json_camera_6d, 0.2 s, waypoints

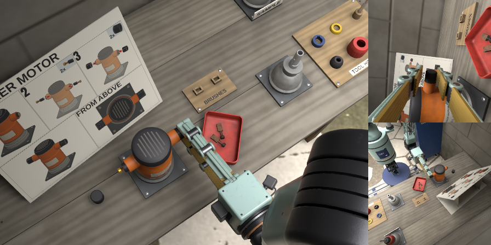R 10 28 979, -56 -70 43, 7 48 87, 38. Base. Camera 1059, 4 -35 -94
{"arm": {"position": [0.010, 0.028, 0.979], "rotation": [0.825, -0.519, 0.226, 0.065, 0.484, 0.873], "gripper": 0.038}, "base": [0.000, 0.000, 0.000]}

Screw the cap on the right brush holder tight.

{"arm": {"position": [0.007, 0.027, 0.985], "rotation": [0.820, -0.522, 0.234, 0.064, 0.490, 0.869], "gripper": 0.000}, "base": [0.000, 0.000, 0.000]}
